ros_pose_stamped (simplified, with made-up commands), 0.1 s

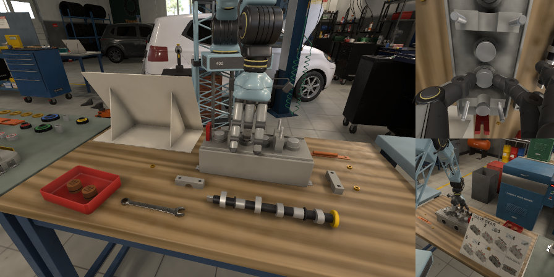R 704 -93 129, -1 -1 -100, 92 -40 -1, 26, tips 0 -26 175, 30 94 176, 0 23 177, -30 103 173. Base. Camera 1221 -312 394, -87 16 -47, 18 98 0
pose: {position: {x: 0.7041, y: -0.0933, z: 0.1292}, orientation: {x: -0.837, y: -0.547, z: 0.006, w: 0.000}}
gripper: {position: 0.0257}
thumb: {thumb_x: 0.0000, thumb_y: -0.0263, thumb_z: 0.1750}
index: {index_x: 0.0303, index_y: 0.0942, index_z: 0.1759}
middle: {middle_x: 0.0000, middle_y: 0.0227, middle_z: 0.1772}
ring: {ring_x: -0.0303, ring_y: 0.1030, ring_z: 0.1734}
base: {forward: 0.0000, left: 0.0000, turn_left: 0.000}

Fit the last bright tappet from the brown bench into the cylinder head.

pose: {position: {x: 0.7042, y: -0.0933, z: 0.1240}, orientation: {x: -0.837, y: -0.547, z: 0.006, w: 0.000}}
gripper: {position: 0.0108}
thumb: {thumb_x: 0.0000, thumb_y: -0.0058, thumb_z: 0.1671}
index: {index_x: 0.0303, index_y: 0.0943, index_z: 0.1758}
middle: {middle_x: 0.0000, middle_y: -0.0069, middle_z: 0.1646}
ring: {ring_x: -0.0303, ring_y: 0.1079, ring_z: 0.1700}
base: {forward: 0.0002, left: 0.0000, turn_left: 0.000}
